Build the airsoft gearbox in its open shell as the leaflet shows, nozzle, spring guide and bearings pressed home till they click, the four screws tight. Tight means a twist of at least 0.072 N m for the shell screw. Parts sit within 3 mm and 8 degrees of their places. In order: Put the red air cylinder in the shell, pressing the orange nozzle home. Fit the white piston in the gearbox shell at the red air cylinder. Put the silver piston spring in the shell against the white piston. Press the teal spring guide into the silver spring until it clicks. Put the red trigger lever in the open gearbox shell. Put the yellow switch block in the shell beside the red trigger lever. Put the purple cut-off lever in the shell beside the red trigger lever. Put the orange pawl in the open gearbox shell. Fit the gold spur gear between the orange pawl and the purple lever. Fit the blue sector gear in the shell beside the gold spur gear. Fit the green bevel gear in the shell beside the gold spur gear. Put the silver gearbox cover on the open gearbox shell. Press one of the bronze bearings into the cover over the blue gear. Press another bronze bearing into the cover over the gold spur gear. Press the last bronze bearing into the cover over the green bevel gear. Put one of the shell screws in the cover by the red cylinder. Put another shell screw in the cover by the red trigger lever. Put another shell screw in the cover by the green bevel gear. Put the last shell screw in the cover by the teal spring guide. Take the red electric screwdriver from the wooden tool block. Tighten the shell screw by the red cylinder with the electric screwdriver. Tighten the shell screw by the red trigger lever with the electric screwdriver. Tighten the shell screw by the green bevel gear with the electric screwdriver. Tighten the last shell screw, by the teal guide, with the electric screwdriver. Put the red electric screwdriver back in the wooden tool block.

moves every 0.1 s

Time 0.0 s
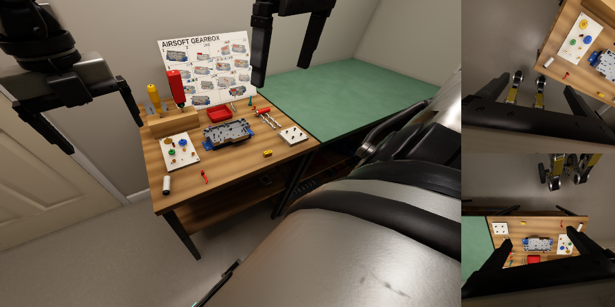C547 R518528326500600500423500436110e587492314 L437552313500600500577500564110e402513252 E461547

hold
B500500498
B500500493
B500500486
B500500479
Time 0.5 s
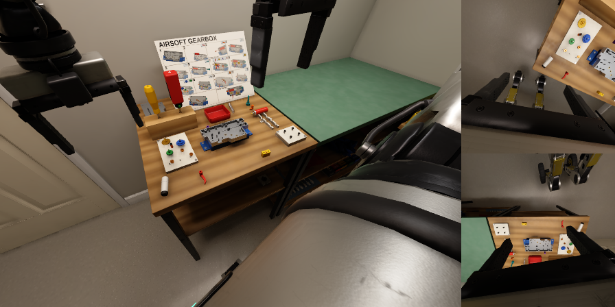C547 R518528326500600500423500436110e587492314 L437552313500600500577500564110e402513252 E461547

B500500472
R501500500 B500500466
L501500500 B500500459
B500500453
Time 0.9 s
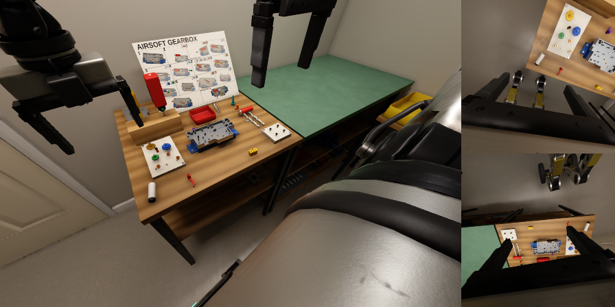C547 R518528326500600500423500436110e587492314 L438552313500600500577500564110e402513252 E461547

B500500447
L500500501 B500500442
B500500437
B500500432
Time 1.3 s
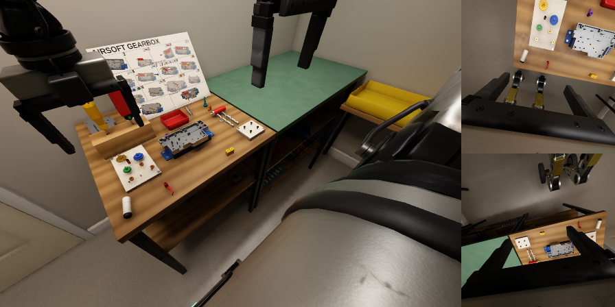C547 R518528326500600500423500436110e587492314 L438552313500600500577500564110e402513253 E461547

L501500500 B500500427
R501500500 B500500424
B500500421
B500500419
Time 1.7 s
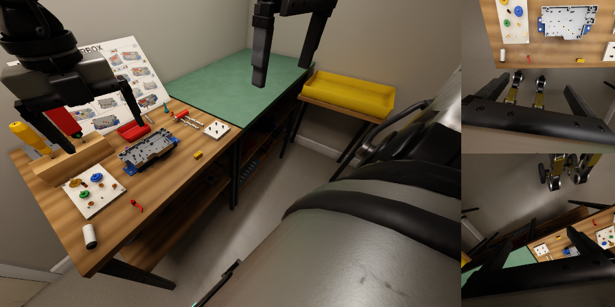C547 R519528326500600500423500436110e587493314 L438552313500600500577500564110e402513253 E461547

B500500416
B500500415
B500500414
B500500413
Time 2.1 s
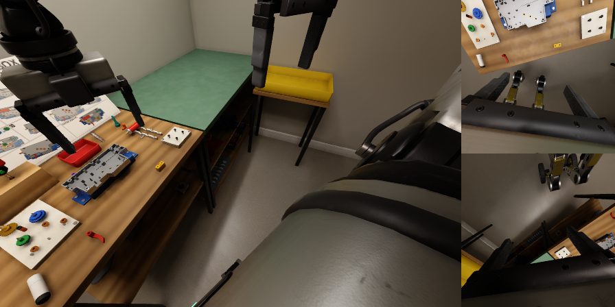C547 R519528326500600500423500436110e587493314 L438552313500600500577500564110e402513253 E461547

B500500413
B500500414
B500500416
B500500418
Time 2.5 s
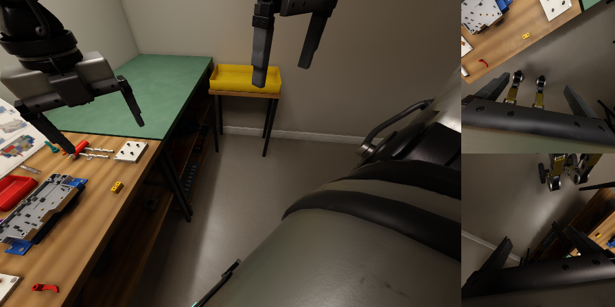C547 R519528326500600500423500436110e587493314 L438552313500600500577500564110e402513253 E461547

B500500421
B500500424
B500500427
B500500431
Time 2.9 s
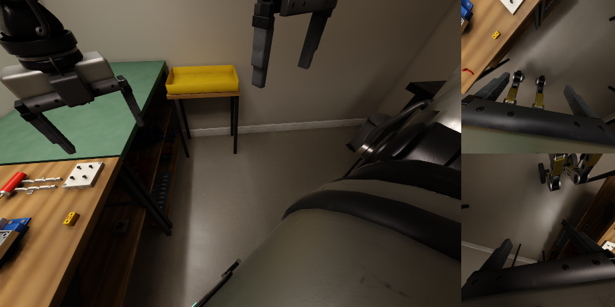C547 R519528326500600500423500436110e587493314 L438552313500600500577500564110e402513253 E461547

B500500436
B500500441
B500500446
B500500452
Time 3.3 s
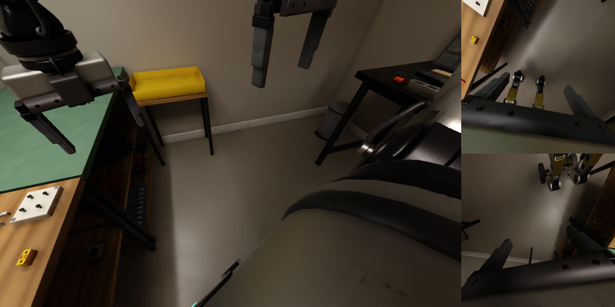C547 R519528326500600500423500436110e587493314 L438552313500600500577500564110e402513253 E461547

R499500500 L499500499 B500500458
B500500465
B500500471
B500500478
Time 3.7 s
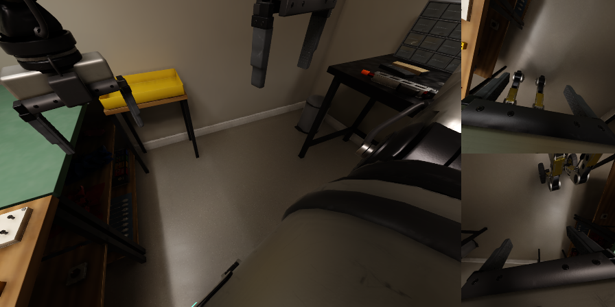C547 R518528326500600500423500436110e587492314 L438552313500600500577500564110e402513253 E461547

B500500485
R499500500 L499500500 B500500492
B503500497
B512500498
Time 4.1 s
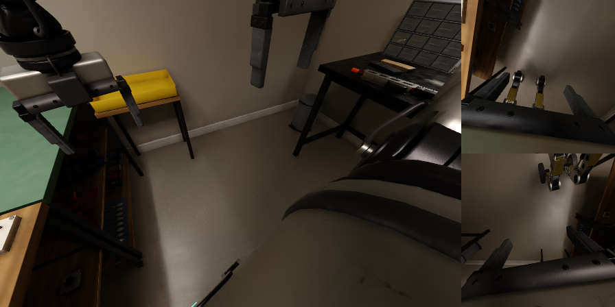C547 R518528326500600500423500436110e587492314 L437552313500600500577500564110e402513253 E461547

B526500497
B540500496
B550500495
B558500494
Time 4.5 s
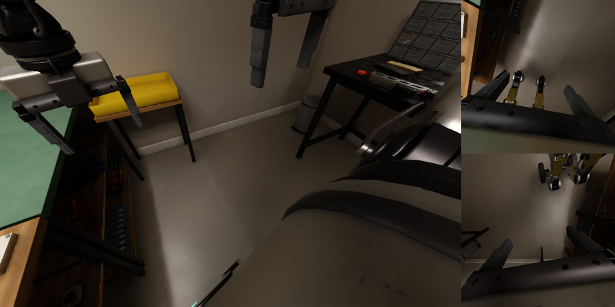C547 R518528326500600500423500436110e587492314 L437552313500600500577500564110e402513252 E461547

B562499493
B564499493
B561500493
B556500494
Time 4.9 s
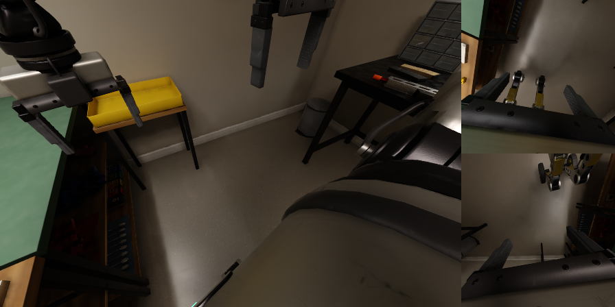C547 R518528326500600500423500436110e587492314 L437552313500600500577500564110e402513252 E461547

B548500495
B537500496
B524500497
B510500499
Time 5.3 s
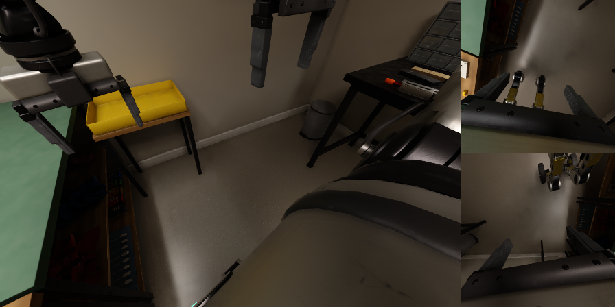C547 R518528326500600500423500436110e587492314 L438552313500600500577500564110e402513252 E461547

B502500503
B500500510
B501500518
B503500525
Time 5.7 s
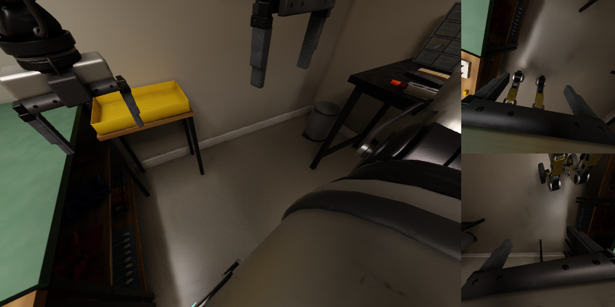C547 R518528326500600500423500436110e587492314 L437552313500600500577500564110e402513252 E461547

R499500500 L499500499 B505500533
B506500540
B506500547
B506500553
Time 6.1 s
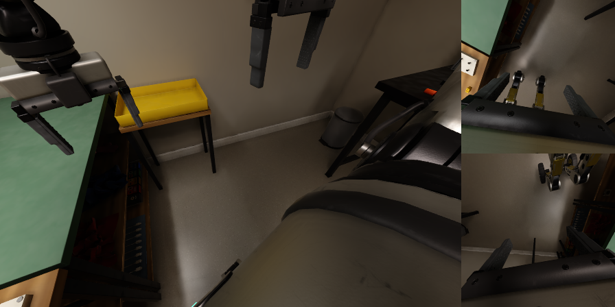C547 R518528326500600500423500436110e587492314 L437552313500600500577500564110e402513252 E461547

B507500559
B508500564
R499500500 L499500500 B508501570
B509501574
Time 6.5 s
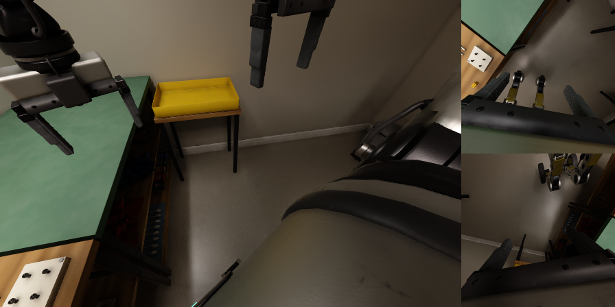C547 R518528326500600500423500436110e586492314 L437552313500600500577500564110e402513252 E461547

B509501578
B510500580
B510501583
B510501584
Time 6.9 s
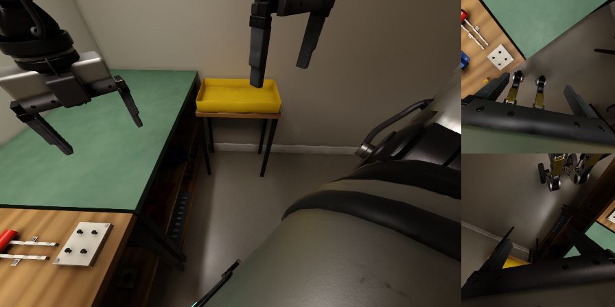C547 R518528326500600500423500436110e586492314 L437552313500600500577500564110e401513252 E461547

B510501585
B510501586
R500500500 B510501586
B510501584
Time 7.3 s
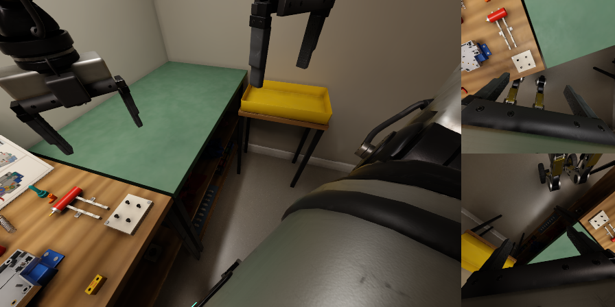C547 R518528326500600500423500436110e586492314 L437552313500600500577500564110e402513252 E461547

B509500582
B509500579
B509501576
B509501572
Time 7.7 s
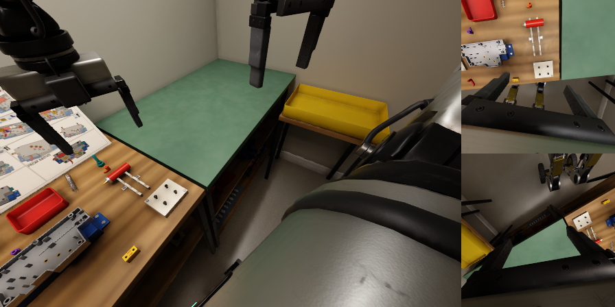C547 R518528326500600500423500436110e586491314 L437552313500600500577500564110e401513252 E461547

B508501567
B507500562
R501500500 B506500557
B506500551
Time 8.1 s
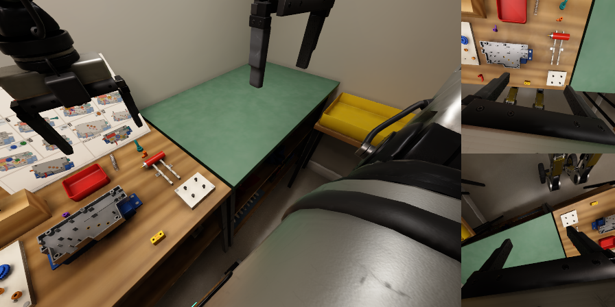C547 R518528326500600500423500436110e586492314 L437552313500600500577500564110e402513252 E461547

B505500544
B505500536
R501500500 L501500500 B504500529
B503500522
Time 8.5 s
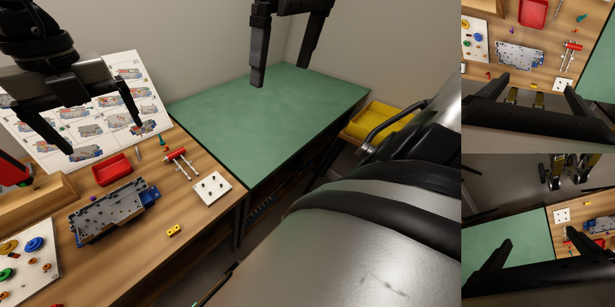C547 R518528326500600500423500436110e587492314 L437552313500600500577500564110e402513252 E461547

R501500500 B501500515
L501500501
hold
hold
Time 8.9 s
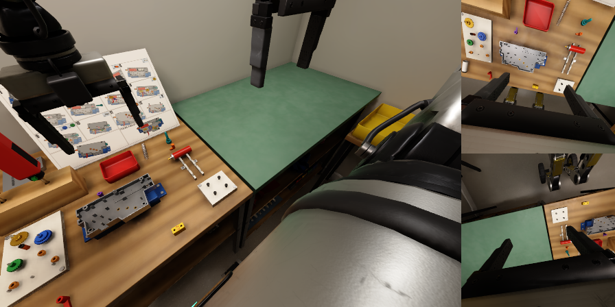C547 R518528326500600500423500436110e587492314 L437552313500600500577500564110e402513253 E461547

hold
hold
E505501
E525503
E557506
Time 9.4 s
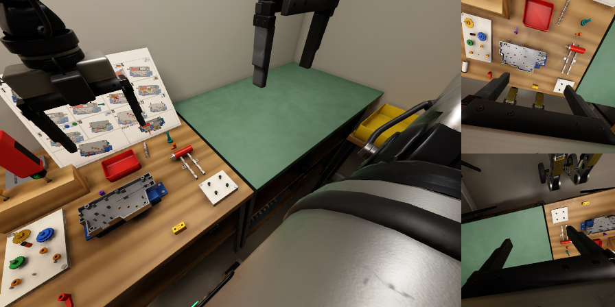C547 R520528326500600500422500438110e589492312 L439552315500600500578500562110e402513255 E462547

E591509
E617512
E626513
E619512
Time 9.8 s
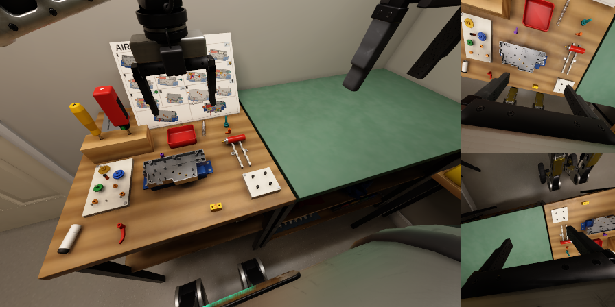C550 R557527308500600500403500476110e613491267 L478551332500600500597500524110e420513293 E487550

E594510
E559506
hold
hold
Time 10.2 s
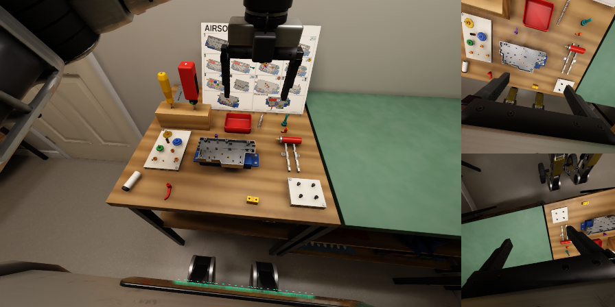C552 R577527286500600500400500509110e617491229 L510551333500600500600500491110e443512315 E505552

hold
hold
hold
hold
L491506503502495501490e490496499
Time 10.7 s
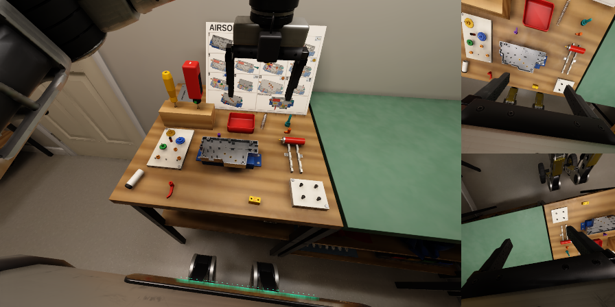C552 R577527285500600500400500510110e617491227 L511551333500600500600500491110e443512316 E506552

L480514506504489502466e482494499
L465524510507481504500e470497498
L453533514510474506471e464505498
L446538515511470507500
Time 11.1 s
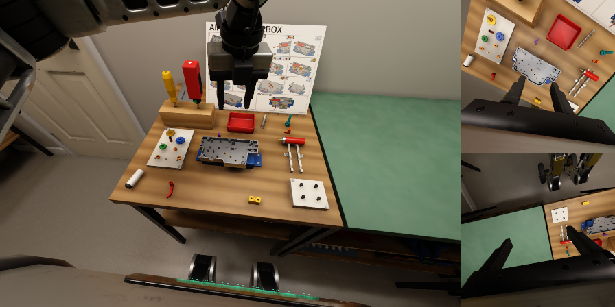C552 R577527285500600500400500510110e617491227 L495562338491599511597506522051e432512315 E506552

L444539515511470507478
L443538515511470507500
L443538515512469507493
L443538515512469508500
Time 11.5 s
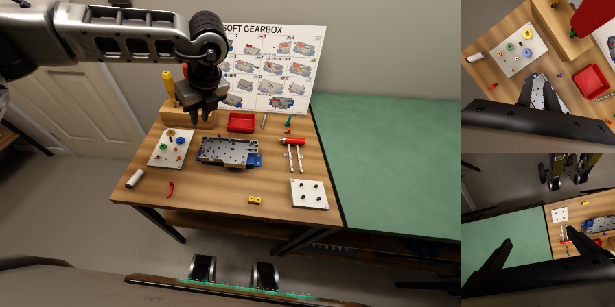C552 R578527285500600500400500510110e617491227 L471579344474595519577508564022e418517313 E506552

L444538514511469508500
L444537513511470507500
L447536512511472507500
L462530508508479505500
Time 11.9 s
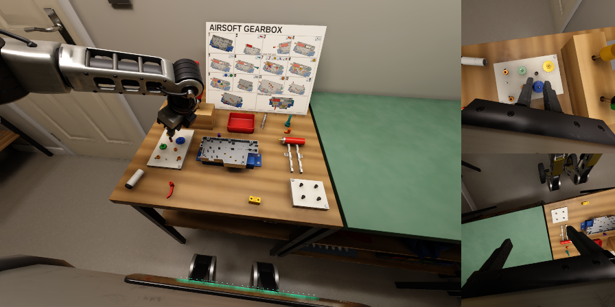C552 R578527285500600500400500510110e617491227 L448594349456588518543502590022e410525310 E506552

L478521505505488503500
L491510502503495501500
hold
L501500500
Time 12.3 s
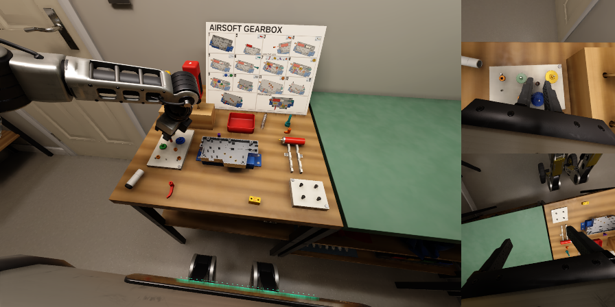C552 R577527285500600500400500510110e617491227 L444598350454587518536500593022e408528310 E506552

hold
hold
L500500500
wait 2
L500502500
L500505500
L500509500
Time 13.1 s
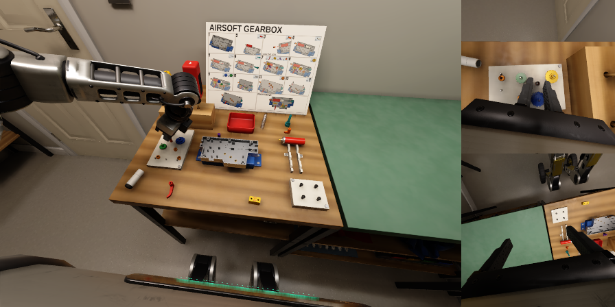C552 R577527285500600500400500510110e617491227 L444599350454587518536500593022e409528310 E506552

L500510500
L500509500
L500507500
L500504500
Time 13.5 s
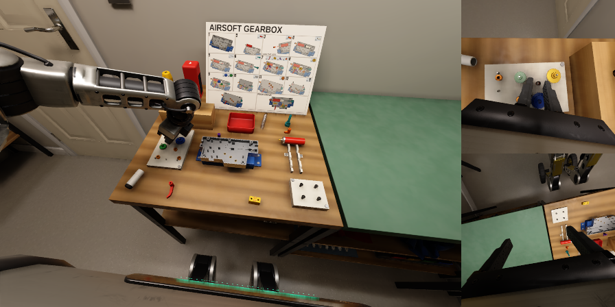C552 R577527285500600500400500510110e617491227 L444603350454587518536500593022e409530310 E506552

hold
hold
L500500500500500500478
hold
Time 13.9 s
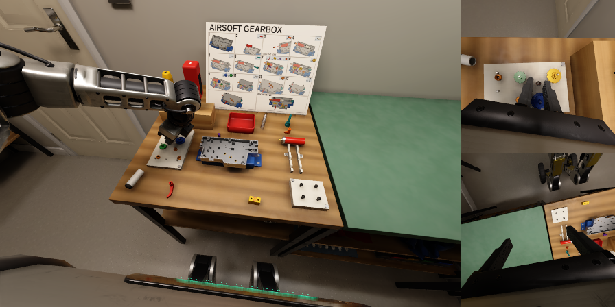C552 R577527285500600500400500510110e617491227 L444604350454587518536500593008e409530310 E506552

hold
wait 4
R501500500500501500500
R503501500500503501500
R504502501501505502500
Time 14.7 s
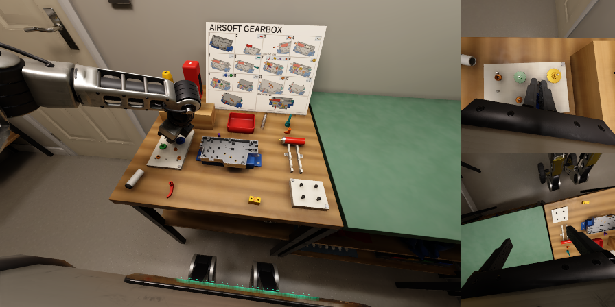C552 R578527285500600500401500512110e617491227 L444604350454587518536500593007e409530310 E506552

R506503502501507503500e503506494
R507504502502510504500e503508493
R509506502502512505500e505512492
R510507503501513506500e506514493
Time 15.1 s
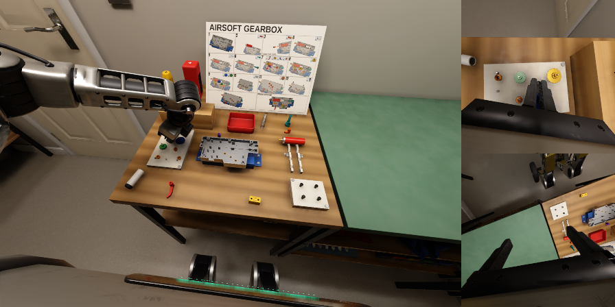C552 R581529286494600503403493525110e619495225 L444603350454587518536500593007e409530310 E506552

R510509504501514507500e506515494
R510510504501516507500e507518494
R510512505501517508500e507521495
R509514506500517509500e507523496
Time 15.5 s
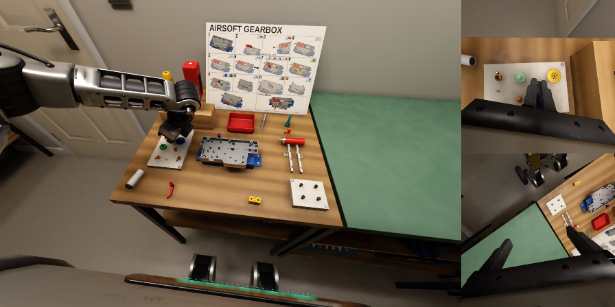C552 R585533287484598506413483546110e622503222 L444604350454587518536500593007e409530310 E506552

R507516508499517510500e507524497
R504517509498517510500e507525501
R502519511497517510500e506524505
R499520513496516510500e506525507
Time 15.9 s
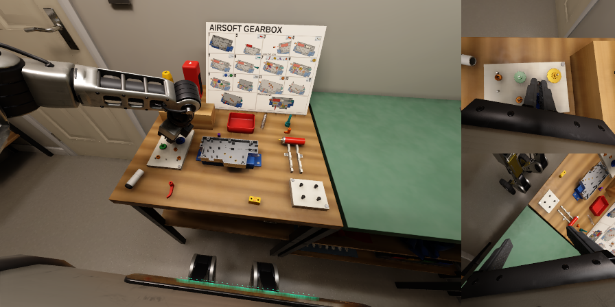C552 R587540291471595509431472567110e625513222 L444603350454587518536500593007e409530310 E506552

R496521514496516510500e506528510
R492522516495515510500e505527515
R488522518494513509500
R485522518492512508500e502522521
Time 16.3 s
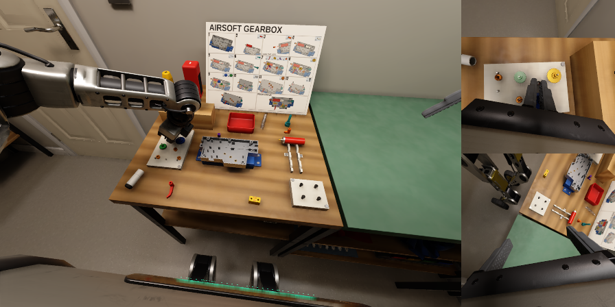C552 R584549298460591510451470582110e627524228 L444603350454587518536500593007e409530310 E506552

R481521519492512507500
R478520519492511505500
R477519519492509503500e497517531
R476517518492508501500e498497526
